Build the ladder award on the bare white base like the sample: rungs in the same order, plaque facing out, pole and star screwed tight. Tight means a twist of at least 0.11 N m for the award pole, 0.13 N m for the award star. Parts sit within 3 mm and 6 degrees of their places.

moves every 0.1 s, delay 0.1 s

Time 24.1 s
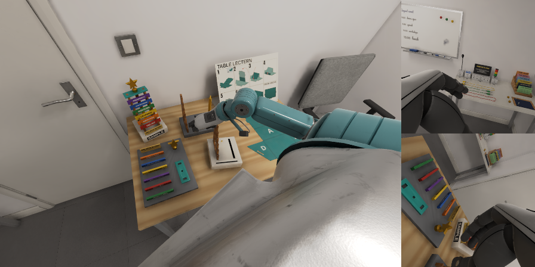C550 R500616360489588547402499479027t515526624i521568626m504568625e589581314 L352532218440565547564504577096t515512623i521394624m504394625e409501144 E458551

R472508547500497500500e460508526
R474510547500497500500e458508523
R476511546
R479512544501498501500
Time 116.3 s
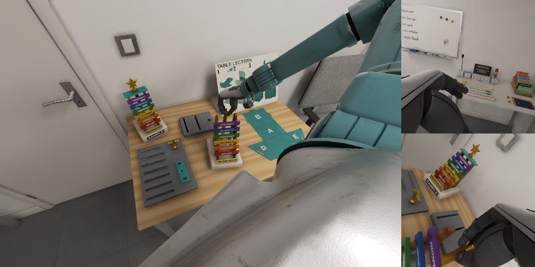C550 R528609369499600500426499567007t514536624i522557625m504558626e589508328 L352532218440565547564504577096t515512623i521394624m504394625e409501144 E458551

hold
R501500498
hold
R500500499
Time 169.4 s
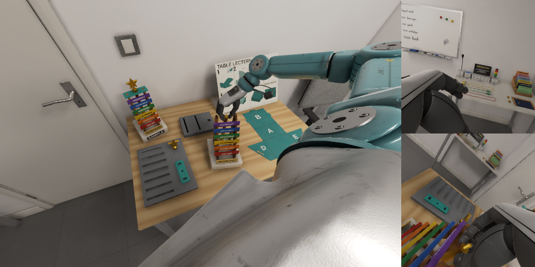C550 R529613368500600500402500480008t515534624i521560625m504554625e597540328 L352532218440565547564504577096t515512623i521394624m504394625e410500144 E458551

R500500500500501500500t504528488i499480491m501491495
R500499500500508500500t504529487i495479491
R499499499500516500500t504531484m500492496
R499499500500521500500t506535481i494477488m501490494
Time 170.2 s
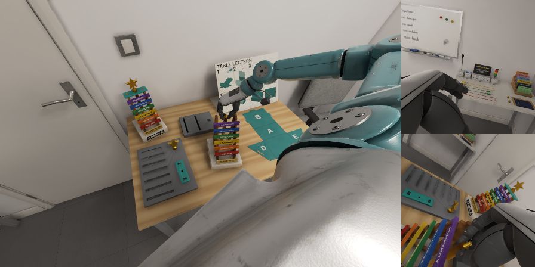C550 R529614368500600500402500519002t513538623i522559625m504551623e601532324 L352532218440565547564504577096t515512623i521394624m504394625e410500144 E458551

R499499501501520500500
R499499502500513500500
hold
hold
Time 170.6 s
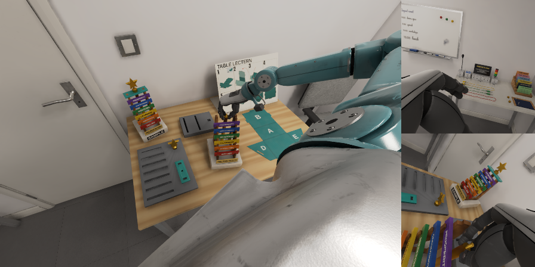C550 R529614368500600500409500541002t509538622i522558625m502552624e601530323 L352532218440564547564504577096t515512623i521394624m504394625e410500144 E458551

hold
R500499502501507500500
R500499502501514500500t512535481i497474486m503490495
R500499502500515500500
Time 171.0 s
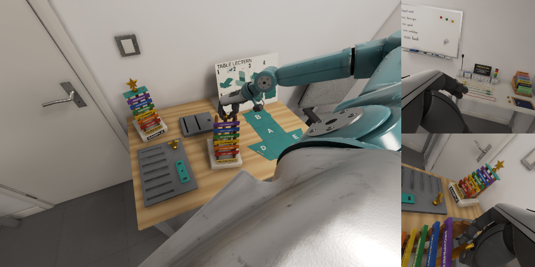C550 R529614368500600500412500547002t509538622i522558625m502552624e602528323 L352532218440564547564504577096t515512623i521394624m504394625e410500144 E458551

R500499502500514500500
R499499501500509500500i495475487m500488493
R499499500
Rt513535480
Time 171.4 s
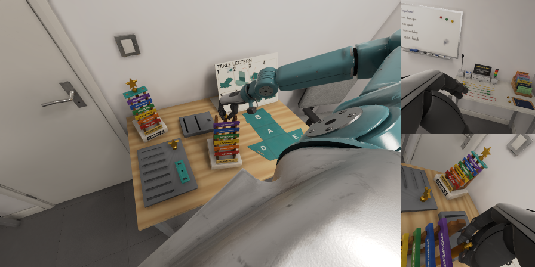C550 R529614368500600500420500560000t509539622i524557625m503551623e602528322 L352532218440564547564504577096t515512623i521394624m504394625e410500144 E458551

Rm503493497
R500500500
hold
Rt514534481i495474486m501491495
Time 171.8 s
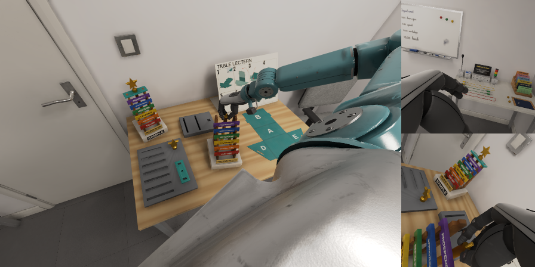C550 R529614367500600501420499560000t509540622i524558625m504551624e602528322 L352532218440564547564504577096t515512623i521394624m504394625e410500144 E458551

hold
R500500500
Rt515534481m502494496
hold
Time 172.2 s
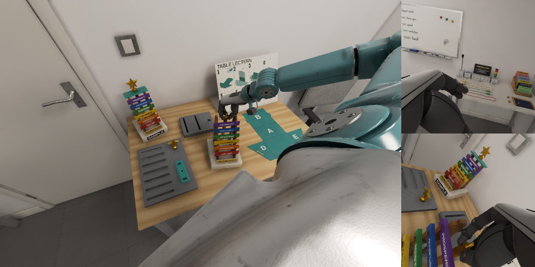C550 R529614367500600500420499560000t509540622i524558625m502549623e602528322 L352532218440565547564504577096t515512623i521394624m504394625e410500144 E458551

hold
Rt515533482m501493496
Rt507516494i497487495m501497498
Rt500499500i500499500m500499500
Rt500499500i500501500m500501500
Rt500499500i500501500m500502500
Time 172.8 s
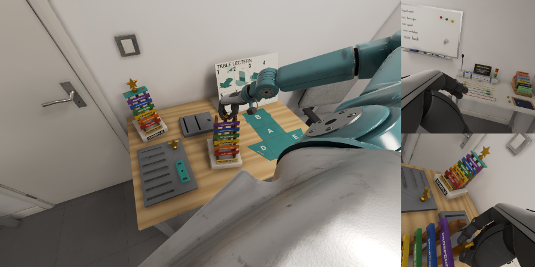C550 R529614367500600500420500560002t509538622i525559626m503551624e602528322 L352532218440565547564504577096t515512623i521394624m504394625e410500144 E458551

Rt500499500i500502500m500503500
Rt501497500i500503500m500504500
Rt503493501i499506499m500512501
Rt504494501i497506499m500514502
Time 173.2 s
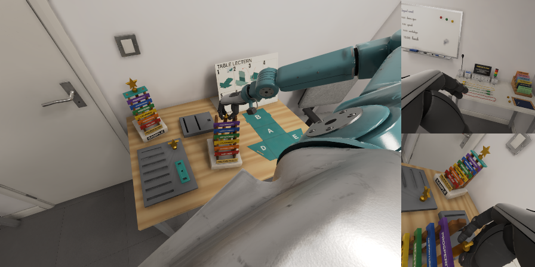C550 R529614367500600500420500561010t510534623i525563625m503556623e602528322 L352532218440565547564504577096t515512623i521394624m504394625e410500144 E458551

Rt504496502i497503500m500513502
Rt503498501i498499500m501504501
Ri499497501m501499501
Ri499497500m501497500
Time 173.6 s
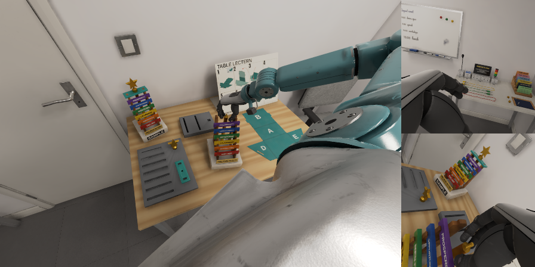C550 R529614367500600500420500560020t514531624i522565625m504566625e602528322 L352532218440565547564504577096t515512623i521394624m504394625e410500144 E458551

R500500500t502499500
hold
Rt502499501
hold
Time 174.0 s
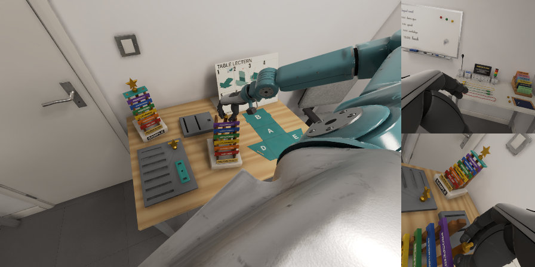C550 R529614368500600500420500560018t515531624i521564625m504564625e602528322 L352532218440565547564504577096t515512623i521394624m504394625e410500144 E458551

R500500500500498500500t501499500
R500500500500490500500m500499500
R501500501500483500500t499500500
R501499502500478500500t499500500
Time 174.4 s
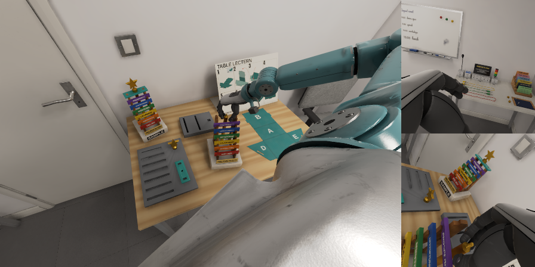C550 R529614368500600500413500550019t516530624i521564625m504564625e601528323 L352532218440565547564504577096t515512623i521394624m504394625e410500144 E458551

R500500502500475500500
R499499501500472500500
R499500500500471500500i500499500
R499500499500471501500
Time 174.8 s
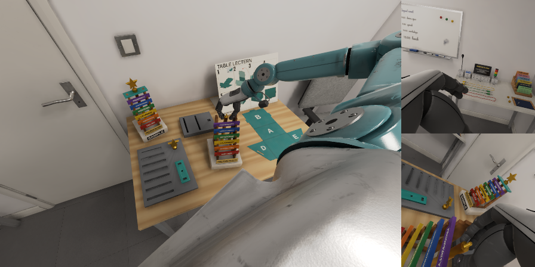C550 R529614368500600500401500513018t515530624i521564625m504563625e600533325 L352532218440565547564504577096t515512623i521394624m504394625e410500144 E458551

R499500500500470500500
R500499500500477500500t500504500i500495500m500495500
R500500500
R500500500500503500500t500504500i500495500m500495500
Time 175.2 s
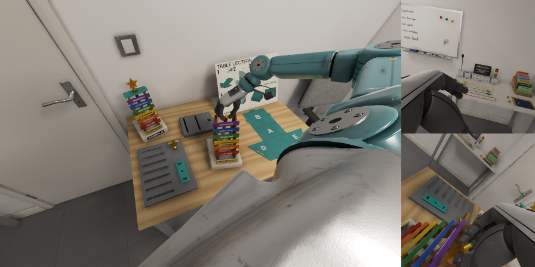C550 R529613368499600500402499482013t515533624i521561626m504560625e597539327 L352532218440565547564504577096t515512623i521394624m504394625e410500144 E458551

R501500500501513500500t500504500i500501500m500495500
R501501500500519500500t500499500m500495500
R501501500500520500500m500495500
R501500500500514500500t501510497i499490497m500498498
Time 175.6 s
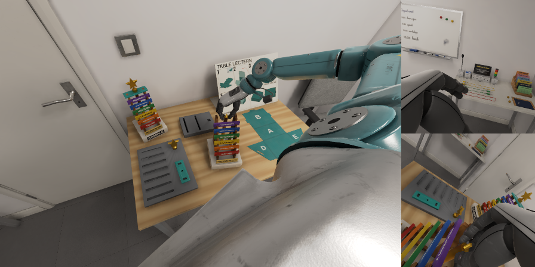C550 R529613368499600500400499505011t515533624i521562626m504555626e600534325 L352532218440565547564504577096t515512623i521394624m504394625e410500144 E458551

R500500500500506500500t503527490i499480493m500493496
Rt505538480i498472487m501488492
Rt506536481
Rt504528487i498478490m500494497
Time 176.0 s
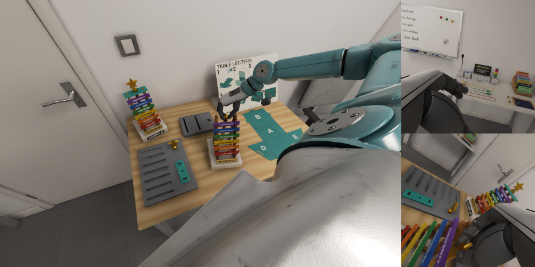C550 R529614368499600500401499511003t515537623i523560626m505552623e600533325 L352532218440565547564504577096t515512623i521394624m504394625e410500144 E458551

Rt504530485i496476489
R499499498500501500500t505535480i493473486m500496498
R498499500500505500500t506535480i491481490m501494496
R497499501500509500500t507535479i493477488m501491495
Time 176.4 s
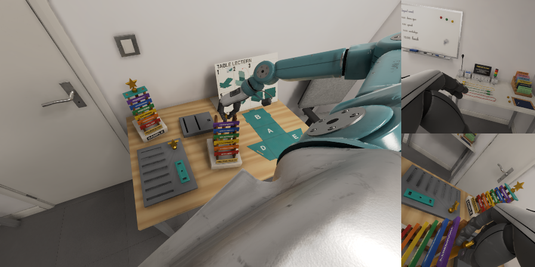C550 R530614368500600500401500514000t513542622i526556625m503551623e600533325 L352532218440564547564504577096t515512623i521394624m504394625e409500144 E458551

R496499501501511500500t508534480i493475487
R496499502501510500500
hold
hold
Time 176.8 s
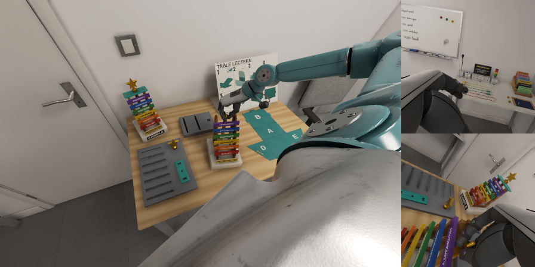C550 R530614367500600500403500526000t511542622i524554624m502551623e601531324 L352532218440564547564504577096t515512623i521394624m504394625e409500144 E458551

hold
R499500501500500500500
hold
hold
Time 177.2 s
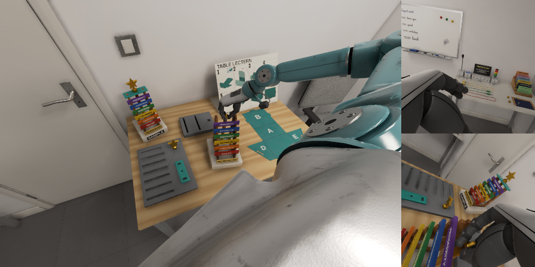C550 R530614367500600499403500526000t511542622i524554624m502551623e601530324 L352532218440564547564504577096t515512623i521394624m504394625e410500144 E458551

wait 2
R500500500500500500500
hold
Rt510534480i495475487m503489495
hold
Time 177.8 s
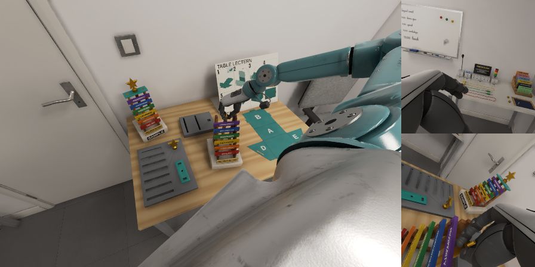C550 R530614367500600499403500526000t511543622i524554624m501552623e601530323 L352532218440565547564504577096t515512623i521394624m504394625e410500144 E458551

R500500500
hold
Rt510534480i495473486m504487494
hold
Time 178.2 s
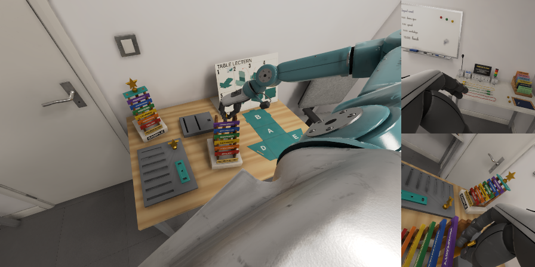C550 R530614367500600499403500526000t510544622i524554625m501552624e601530323 L352532218440564547564504577096t515512623i521394624m504394625e410500144 E458551

Rt510533481i495474486
Rt508524488i496481490m503492496
Rt506503499i498495497m502502500
Rt505489502i498507500m502510501
Rt505486502i498509500m502511501
Rt503485502i496508500m502511501
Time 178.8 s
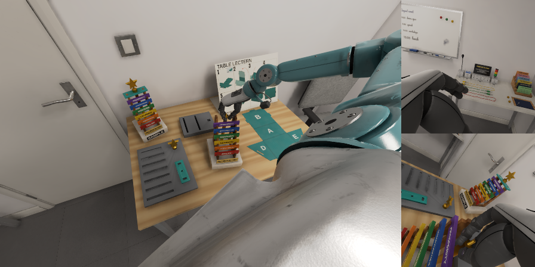C550 R531614367501600499403501526008t515536623i525561625m502558624e601530323 L352532218440564547564504577096t515512623i521394624m504394625e409500144 E458551

Rt501493501m502509502
Rt500498500i495504500m503508502
Rt500500501m503508503
Ri494502500m504508503
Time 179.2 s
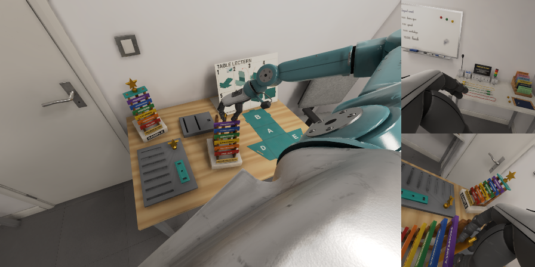C550 R531613367501600499403501526018t515530624i524565625m502562624e601529323 L352532218440564547564504577096t515512623i521394624m504394625e409500144 E458551

Ri494500500
Ri493500500
Ri493499500m505507503
R495502503500498501500i493498500m505507504
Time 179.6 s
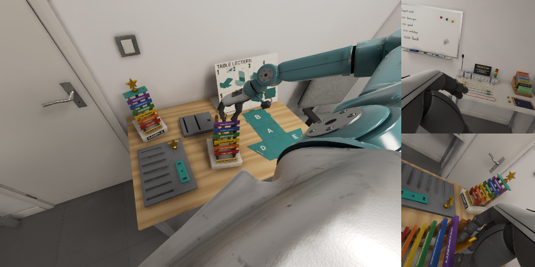C550 R531613367501600499403501525018t515531625i524566626m502563624e601529323 L352532218440564547564504577096t515512623i521394624m504394625e409500145 E458551

R493502504501488501500i492498500m506507504
R491502505501476501500t501499500i492497500
R491502504500470501500i492495499m507507503
R493502502500470501500t500504499i494493498m505502502
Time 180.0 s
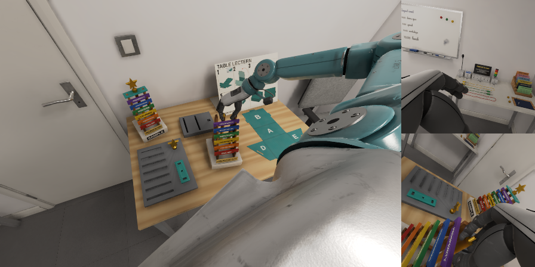C550 R530613368500600500400500497020t516530625i523570627m503560625e599535326 L352532218440564547564504577096t515512623i521394624m504394625e409500144 E458551

R495502499500481500500t499506500i497493498m502497501
R498501495499492500500i502492498m499497501
Rt500504500m499497501
Rt500505500i501496499m500497501
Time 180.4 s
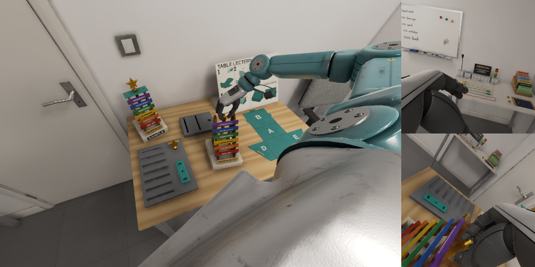C550 R529613369499600501402499480010t515536625i520567626m504554625e597539328 L352532218440565547564504577096t515512623i521394624m504394625e410500144 E458551

Rt500505500m500496501
R502501496t500505500m500497500
Rt500501499m500499499
Rt501511495i500490497m501496497
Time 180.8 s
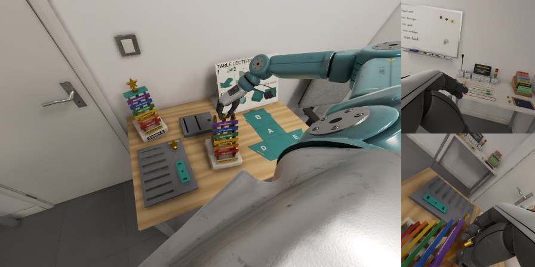C550 R529613369499600501402499480005t515539625i521567626m504553626e597539328 L352532218440565547564504577096t515512623i521394624m504394625e410500144 E458551

Rt502520491i499484495m501492496
Rt503526488i499479493m501489495
hold
Rm501490495
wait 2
R502501496499506499500
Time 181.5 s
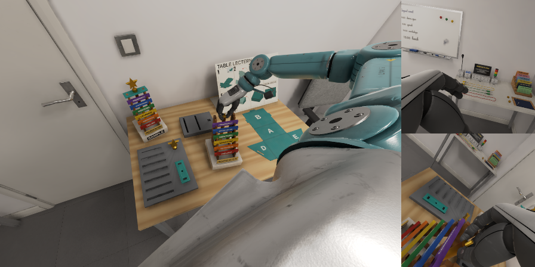C550 R529613369499600501402499480001t515542624i521565626m504552625e597539328 L352532218440565547564504577096t515512623i521394624m504394625e410500144 E458551

R502501496499513499500
R502501496499517499500
R502501496500518500500
R502501497500519500500
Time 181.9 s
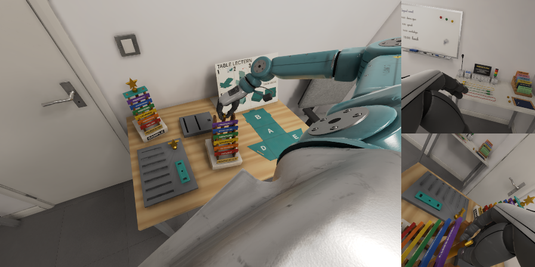C550 R529613369499600500400499499000t513542623i522565626m504551625e599535325 L352532218440565547564504577096t515512623i521394624m504394625e410500144 E458551

R502501497499519499500
R502501498499518499500t507523489i498480493
R501501498500516500500
R501501498500510500500
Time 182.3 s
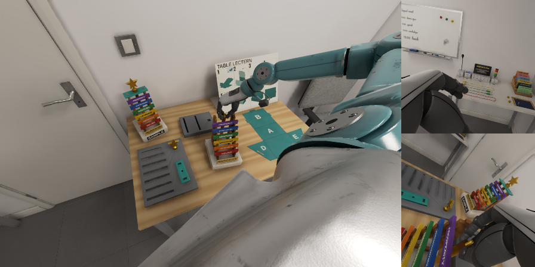C550 R529613368500600500403500525000t512543623i523564626m504551625e601531324 L352532218440565547564504577096t515512623i521394624m504394625e410500144 E458551

hold
Rt510523489
hold
R502501499500502500500
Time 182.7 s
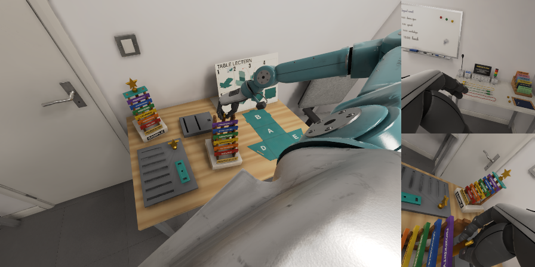C550 R529613368499600500405499531000t512543623i524564625m504551625e601530323 L352532218440565547564504577096t515512623i521394624m504394625e410500144 E458551

R502501499500505500500
R501501499500508499500
R501501499500509499500t511523489i496481492
R501500499500509500500
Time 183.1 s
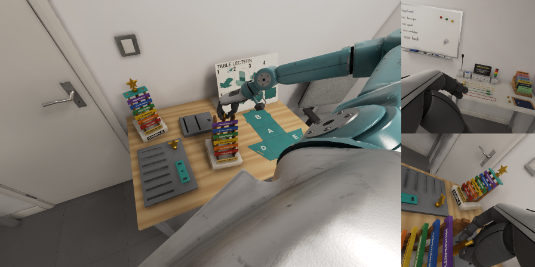C550 R529613368500600501408499539000t512543623i523564625m504551625e601529323 L352532218440565547564504577096t515512623i521394624m504394625e410500144 E458551

R501500499500506500500
Rt513523489
hold
hold
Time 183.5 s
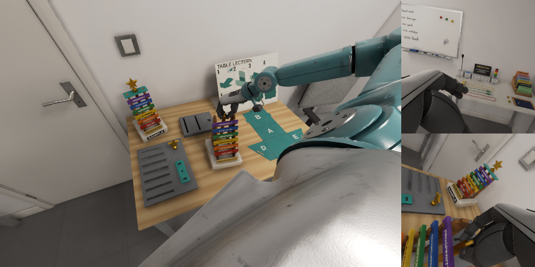C550 R529613368499600501410499544000t512543623i522565625m504551625e601528323 L352532218440565547564504577096t515512623i521394624m504394625e410500144 E458551

Rt507512496i498490497m501496498
Rt499500500i500499500m500499500
Rt500499500i500501500m500501500
Rt500498500i500501500m500502500
Rt501498500i500501500m500502500
Rt500497500i499501500m500503500
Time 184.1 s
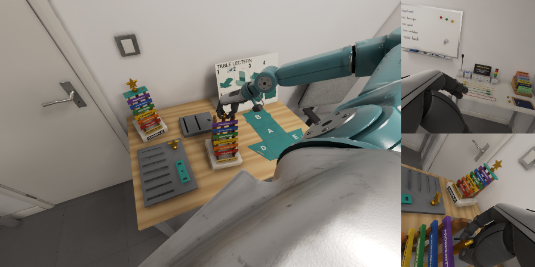C550 R529613368500600501410499544004t511541623i523568626m504553625e601528323 L352532218440565547564504577096t515512623i521394624m504394625e410500144 E458551

Rt501491501i499506500m500512500
Rt502491501i498506499m500515500
Rt503492501i498505499m501515500
Ri499500500m501510500
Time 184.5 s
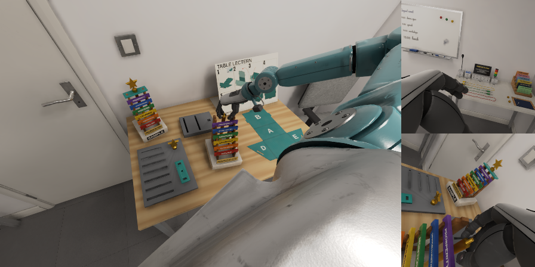C550 R529613368500600501410499544021t513533624i521573625m504564625e601528323 L352532218440565547564504577096t515512623i521394624m504394625e410500144 E458551

Ri500497500m501501500
R499500501t501498500i500495500m500496500
R498500502t502498500i500495500m500495500
R498499502i500495500
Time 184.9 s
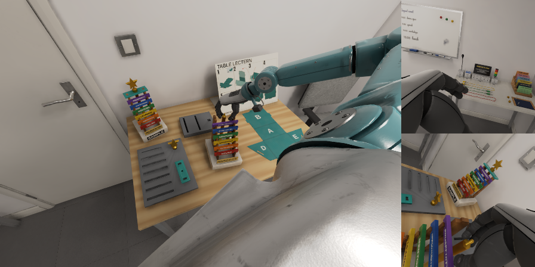C550 R528613368500600501410499544024t514530624i521570625m504567625e601528323 L352532218440565547564504577096t515512623i521394624m504394625e410500144 E458551

R498499503i500495500
R498499503t500501500i500496500
R498500502
hold
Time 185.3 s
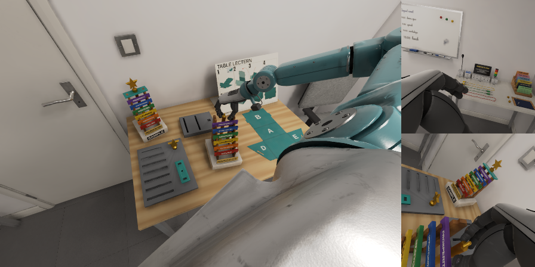C550 R528613369500600501410499544021t516529624i521565625m504565625e601529324 L352532218440565547564504577096t515512623i521394624m504394625e410500144 E458551

hold
hold
R500491500
R501483500
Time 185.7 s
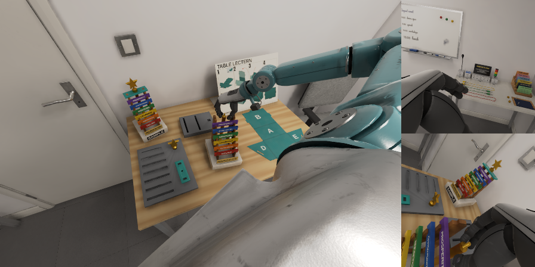C550 R527612369500600501410499544020t516530624i521564625m504565625e601529323 L352532218440565547564504577096t515512623i521394624m504394625e410500144 E458551

R500480500
R500482500
R500489500
hold
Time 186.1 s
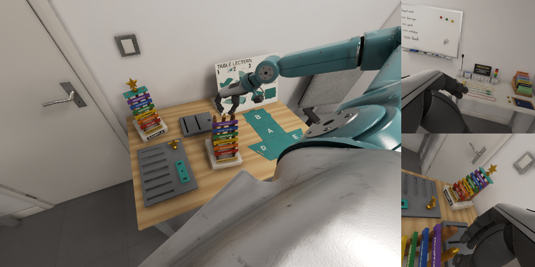C550 R528605369500600501410499544020t516530624i521564625m504565625e602525322 L352532218440565547564504577096t515512623i521394624m504394625e410500144 E458551

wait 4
R499500500
hold
hold
hold
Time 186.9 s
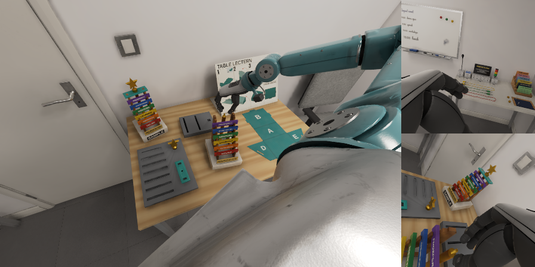C550 R527605369500600501410499544020t516530624i521564625m504565625e602525322 L352532218440565547564504577096t515512623i521394624m504394625e410500144 E458551

Rt499498501i500502501m500499500
Rt499490502i499512503m500492496
Rt499476502i497527502m501482478
Rt500466499i495534498m501481462
Rt501468496i496528495m503488462
Rt501480496m501496476
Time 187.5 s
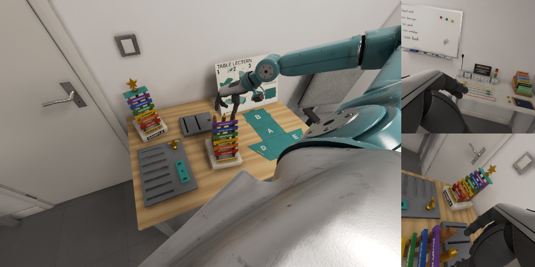C550 R527605369500600501410499544053t515502626i517596627m506545594e602525322 L352532218440565547564504577096t515512623i521394624m504394625e410500144 E458551

Ri499506498m500500487
hold
Rt500499500
Rm500500499
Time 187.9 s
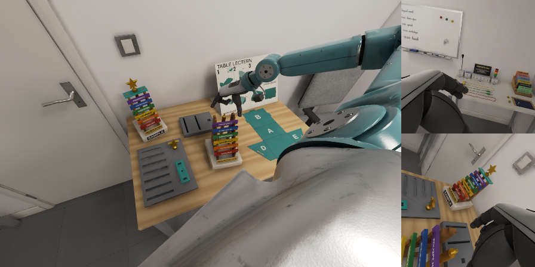C550 R527605369500600501410499544072t515488623i515606624m506544575e602525322 L352532218440565547564504577096t515512623i521394624m504394625e410500144 E458551

hold
R497498498502499500500t500511502i500495502
R490496494505498500500t500512502i500489502
R481495489509495500500t500513501i500489502
R473496484512492500500t500509498i500489498
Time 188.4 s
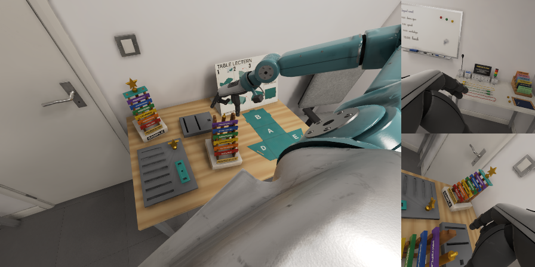C550 R525604368500600506409497542057t515498625i516597626m506544575e601525322 L352532218440565547564504577096t515512623i521394624m504394625e410500144 E458551

R467500480512489502500t500509492i500490493
R464507478511487503500t500511485i500490487
R463515475508485504500t501509488i500492490
R464522474506483504500t500505500i500494498m500500498
